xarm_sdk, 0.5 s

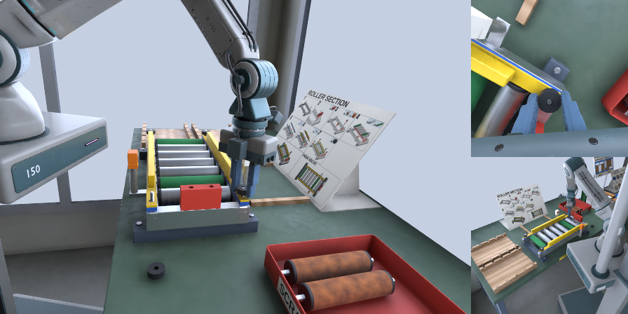R 579 10 96, 1 0 -100, 86 -51 1, 29. Base. Camera 601 -544 367, -7 94 -34, 99 11 9
arm.set_servo_cartesian([579.0, 10.5, 95.8, 179.6, -0.1, 59.5])
arm.set_gripper_position(222)
base.move(0.0, 0.0, 0.0)

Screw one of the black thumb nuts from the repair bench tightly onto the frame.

arm.set_servo_cartesian([577.5, 7.8, 91.5, 179.4, -0.2, -7.2])
arm.set_gripper_position(161)
